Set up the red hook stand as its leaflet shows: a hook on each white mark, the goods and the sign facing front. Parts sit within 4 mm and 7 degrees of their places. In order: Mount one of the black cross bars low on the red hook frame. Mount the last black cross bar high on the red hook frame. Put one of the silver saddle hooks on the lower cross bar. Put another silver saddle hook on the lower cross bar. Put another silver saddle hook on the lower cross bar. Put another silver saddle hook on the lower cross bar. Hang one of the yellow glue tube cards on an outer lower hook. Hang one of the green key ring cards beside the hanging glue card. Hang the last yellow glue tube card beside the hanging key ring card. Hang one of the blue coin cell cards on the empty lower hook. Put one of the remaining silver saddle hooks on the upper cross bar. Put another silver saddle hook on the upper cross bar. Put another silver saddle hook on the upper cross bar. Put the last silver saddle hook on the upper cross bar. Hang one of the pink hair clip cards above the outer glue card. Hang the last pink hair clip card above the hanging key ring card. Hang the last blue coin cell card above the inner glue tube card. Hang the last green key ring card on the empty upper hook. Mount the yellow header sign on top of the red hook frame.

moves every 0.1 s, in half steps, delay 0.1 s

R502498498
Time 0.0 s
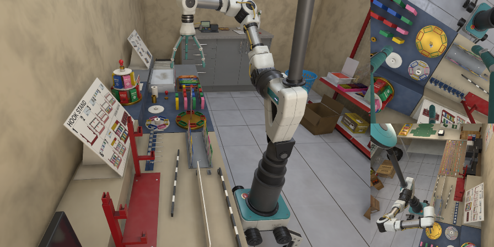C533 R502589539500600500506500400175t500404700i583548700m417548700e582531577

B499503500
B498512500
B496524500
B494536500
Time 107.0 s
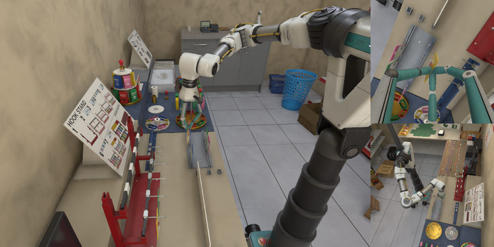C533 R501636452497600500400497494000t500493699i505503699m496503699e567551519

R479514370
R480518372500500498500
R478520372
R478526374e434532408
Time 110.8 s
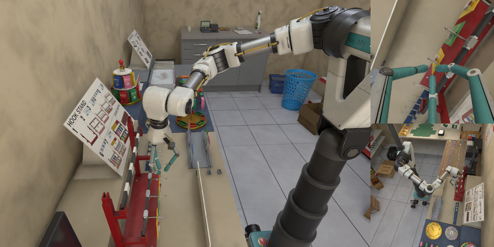C533 R478644398498600500400498494022t500482699i514508699m486508700e532564471

R570498607t500498500e559490617
R571508611500500502500e567488614
R569516611500500502500
R568518609500500502500
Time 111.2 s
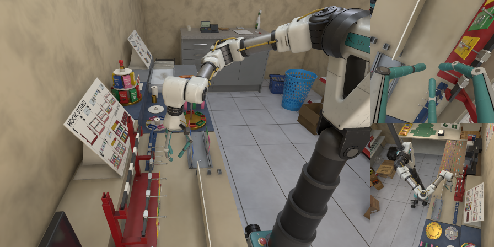C533 R490644417496600500400496494031t500478699i519511699m481511700e542562491

R568522607500500502500
R568526607500500502500
R565534600500500502500
R559538586500500502500
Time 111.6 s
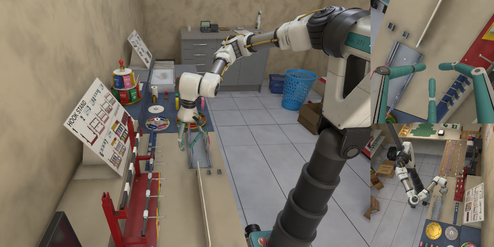C533 R501649437494600500400494494031t500478699i519511699m481511700e557561508

R541540559
R525536533
R512526510
hold
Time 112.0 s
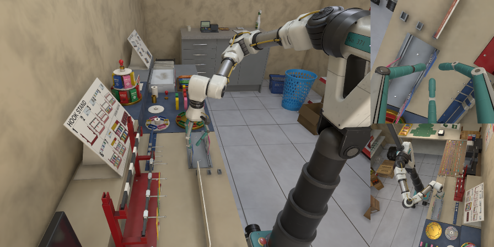C533 R508656448493600500400493494031t500478699i519511699m481511700e568560517

hold
R502498498
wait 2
R502510498t500504500i496497500m505498500
R502520498e500502500
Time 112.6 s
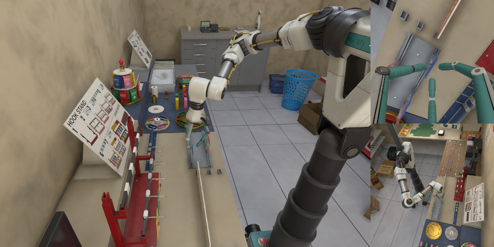C533 R508657448493600500400493494031t500478699i519511699m481511700e568560517

R502524498t500504500i496497500m504497500e500502500
R500518498t500504500i496498500m504497500
R500510498t500504500i496498500m504497500
R502504498500500502500t500504500i496498500m505498500
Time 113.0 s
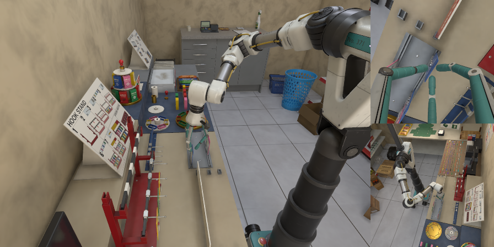C533 R508661448494600500400494494018t500484699i513508699m487507700e567561516

Rt500504500i496498500m505498500
Rt500504500i496498500m504498500
Rt500504500i496498500m504497500
Rt500504500i496497500m504497500
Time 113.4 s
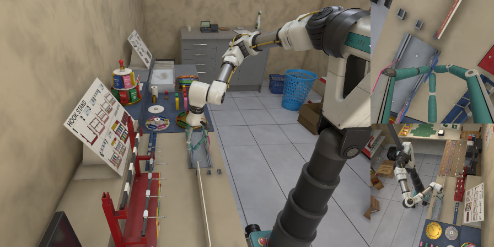C533 R508662448493600500400493494007t500490699i508505699m493505700e568562516

Rt500504500i496497500m505497500
Rt500499500i496497500
Rt500503499i496497498m505497498
Rt500508497i491495495m509494495
Rt500512495i486492492m514491492
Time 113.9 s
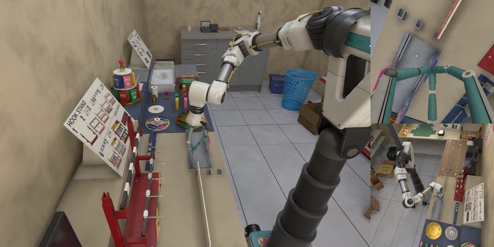C533 R508662448493600500400493494002t500490700i506503700m495503701e568562516

Ri486492494
Rt500511496
R502494498
R502480500
R503462495
R499450480
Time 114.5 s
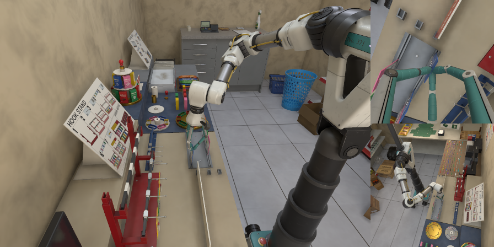C533 R508661448493600500400493494000t500492699i505503699m496503699e568561516

R492448457500500498500
R473458427499500496500
R454470406501500494500
R438482392501500494500e413522417
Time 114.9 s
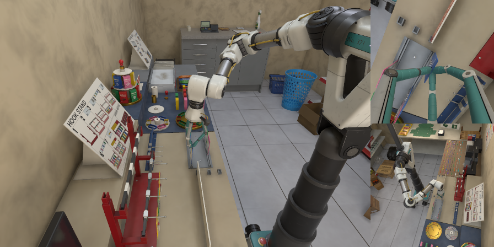C533 R506653442493600499400493494000t500492699i505503699m496503699e564560514

R428490391501500494500e412518408
R429494397e420514406
R432494409499500496500
R444494431500500498500
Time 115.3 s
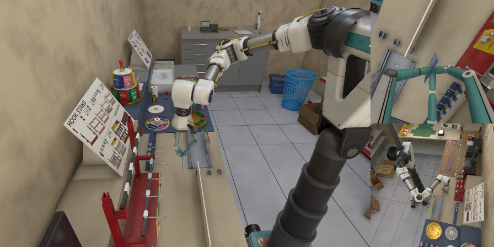C533 R494651423498600500400498494000t500492699i505503699m496503699e548564497

R454496458
R473496482
R487496494
hold
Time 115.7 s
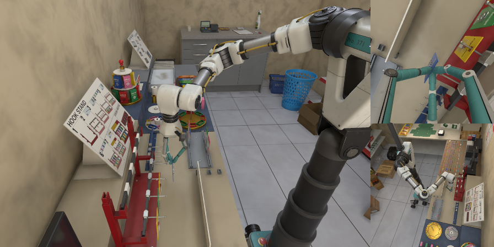C533 R485651414499600500400499494000t500492699i505503699m496503699e541565487

hold
hold
hold
R492500497
R481500497
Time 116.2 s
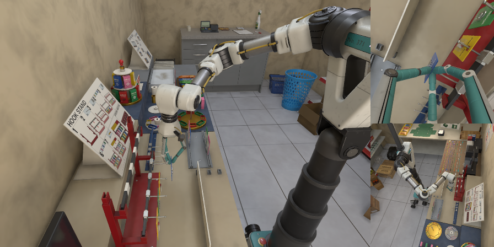C533 R485650414499600500400499494000t500492699i505503699m496503699e541565486

R471500496
R467498495
R465498495
R465498495
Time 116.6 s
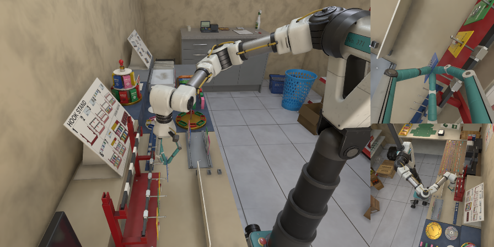C533 R480651413499600500400499494000t500492699i505503699m496503699e539565484

R467500497
R473500496
R484500498m514492494
R493498497
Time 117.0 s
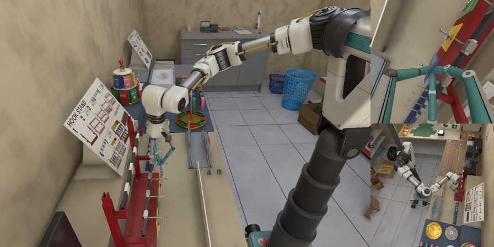C533 R473651413499600500400499494000t500492699i505503699m496503699e537565480

hold
hold
hold
Rt500508498i490494496m510494496
R502498498t500503500i497498499m504498499
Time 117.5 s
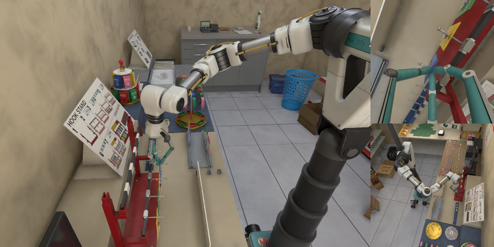C533 R473651413499600500400499494000t500492699i505503699m496503699e536565479

Rt500499500i501500500m499500500
R502494498t500498500i501500500m499500500
R504482499t500498499i501500499m498500499
R507466503t500498500i502501500m498501500
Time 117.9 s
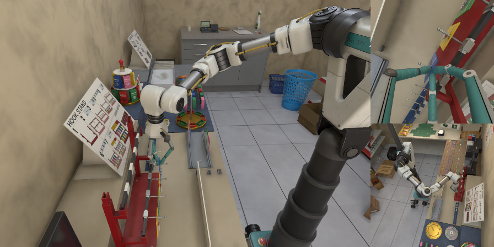C533 R473651413499600500400499494003t500490699i506504700m495504700e536565479

R509454521t500494500i506503500m494503500e507474531
R512454543500500502500t500489500i511506500m489506500
R509464576501502504500t500485500i514508500m485508500
R504482598499500506500t500490500m489506500
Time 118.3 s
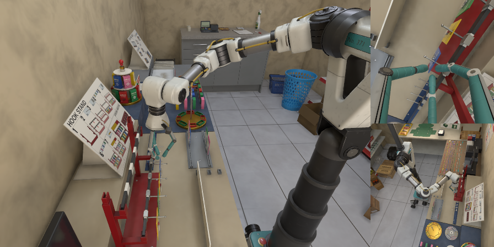C533 R474644418498600500400498494022t500481699i514508699m486508699e537561484

R494506612499500508500t500496500
R484526613499500508500
R477540608501500510500e539500549
R471548605501500510500e536502539
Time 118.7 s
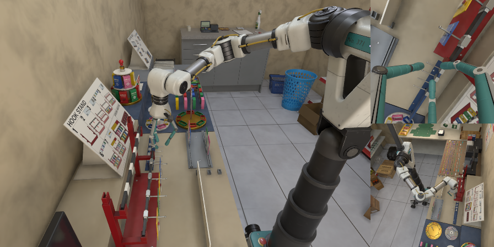C533 R472646437493600499400493495039t500474699i522513699m478513700e545560496

R462552600501500510500t500500501e530506528
R453554596499500510500e518512514
R444558589499500510500e506516499
R439558580501500510500
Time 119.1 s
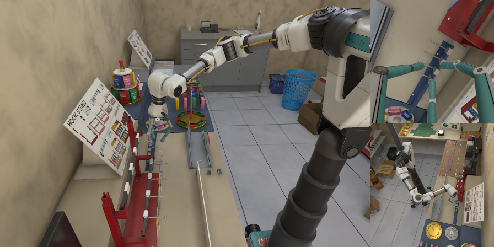C533 R464656455487599499401487495039t500474700i522513699m478513700e550561501

R445562565501500508500
R458564548501500506500
R476558528
R490544512
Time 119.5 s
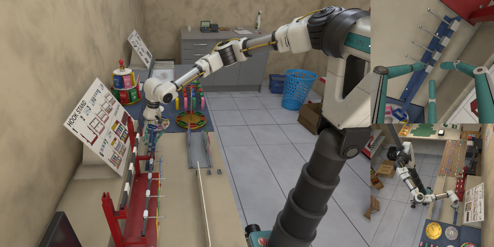C533 R454667467484599499401484495039t500474700i522513699m478513700e549565498

R500526500
R504512497
hold
hold
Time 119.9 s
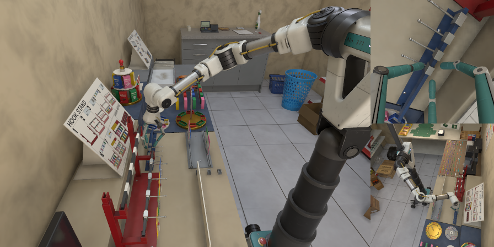C533 R453672468483599499402483495039t500474700i522513699m478513700e548568495

hold
R499498496t500504500i498499500m503498500
R499500496500498500500t500506500i496498500m505497500
Rt500506500i496498500
Rt500506500i496498500m505497500
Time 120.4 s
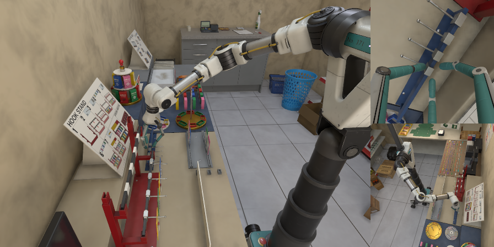C533 R453673467483599499402483494031t500479700i520511699m481511700e548568494

Rt500501500i496498500m505497500
Ri496498500m505497500
Ri496498500m505497500
Rt500501499i496497500m505497500
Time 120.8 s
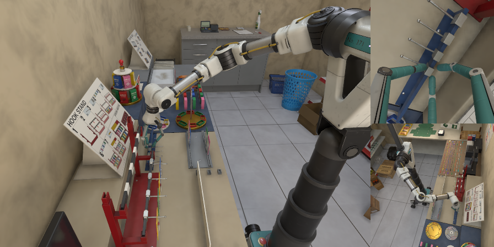C533 R453673468483599499402483494022t500480700i515509699m487507700e548568494

Ri496497500m505497500
Ri496497500m505497500
Ri496498500m505497500
Ri496498500m505497499
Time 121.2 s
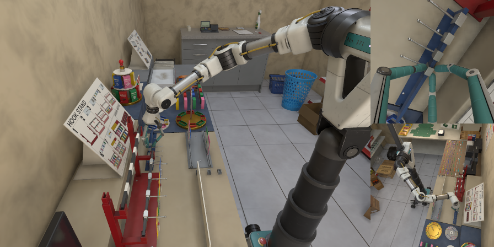C533 R453673468483599499402483494015t500480700i511506699m492505700e548568494

Rt500501500i496498500m505497499
Ri496497500
Rt500501500i496497500
Ri498499499m502498499
Rt500509497i490494495m511493495
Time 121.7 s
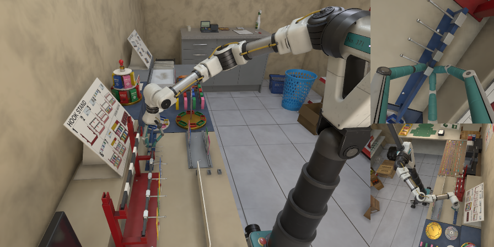C533 R452673468483599499402483494010t500479700i506504700m495504700e548568494

Rt500516494i482489490m519488490
R504498497t500521492i476486487m525485486
Ri477486488m524485487
R504496497t500519494
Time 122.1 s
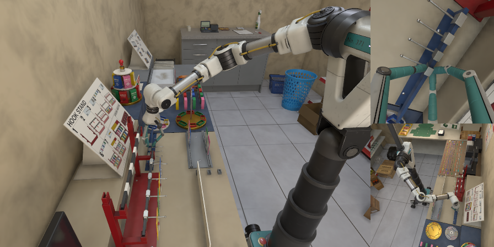C533 R453673468483599499402483494007t500481698i505503699m497503699e548568494

R504492497
R504478497
R504458497
R505442495
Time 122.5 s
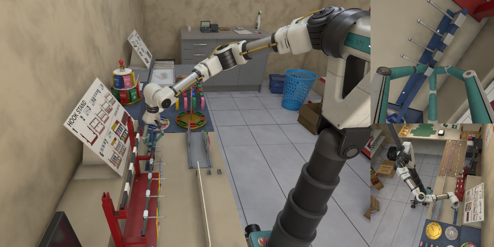C533 R453671467483599499402483494006t500482698i505503699m497503699e548568495

R508432489
R520422473e506466527
R532410455e508462529
R542398439e508460529
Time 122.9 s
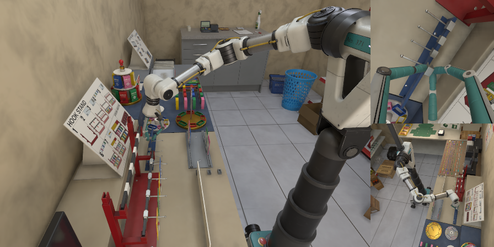C533 R455659465483598499402483494006t500482698i505503699m497503699e549563499

R545392431
R544390425
R539392422
R530394417
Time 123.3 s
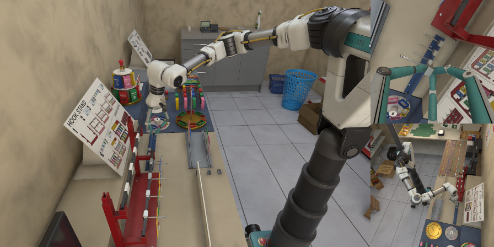C533 R461643455482598499402482494006t500482698i505503699m497503699e551556504

R521398408
R508402402e459470466
R499408397
R493412394
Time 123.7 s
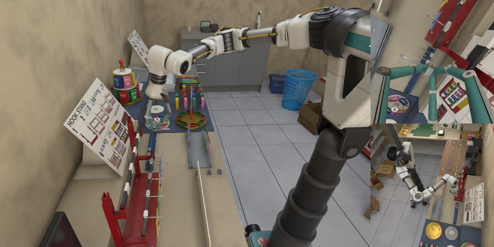C533 R465623437483598499402482494006t500482698i505503699m497503699e546552501

R487416393
R469430397
R452450408
R448480433
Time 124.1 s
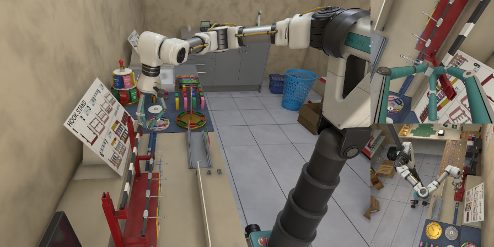C533 R461609419483599499402483494006t500482698i505503699m497503699e536547489

R458500460
R475508483
hold
R500502498
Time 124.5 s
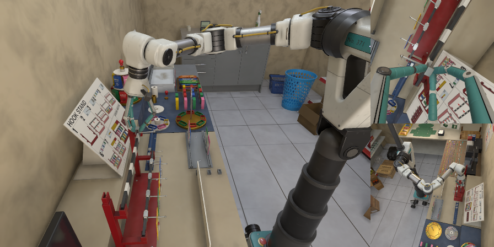C533 R454609411484599499402484494006t500482698i505503699m497503699e530546478

R502498498500500502500
R502498498
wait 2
R504500497500502500500
R504502497500504500500
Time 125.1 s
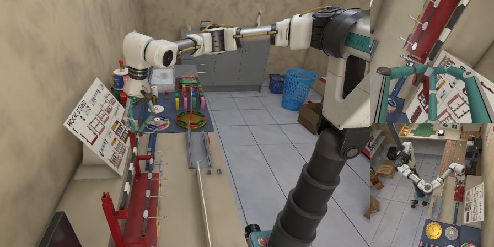C533 R454609411483598499402483494006t500482698i505503699m497503699e530547478

R504502497
R504504497e500496502
R504508497
R504512497
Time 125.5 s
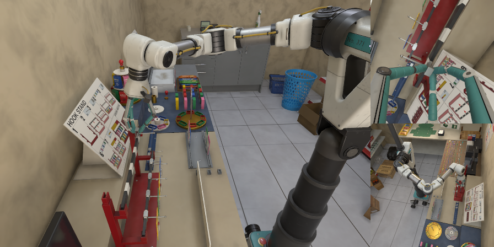C533 R454610411483599499402483496006t500482698i505503699m497503699e530547478

hold
hold
hold
hold
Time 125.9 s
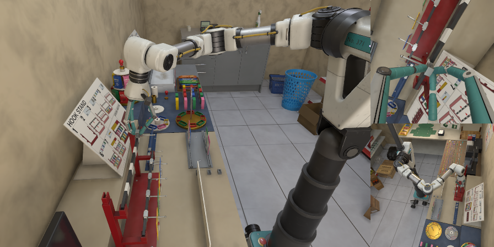C533 R454612411483599499402483496006t500482698i505503699m497503699e530547478

R502510498
R502520498
R502526498
R502522498
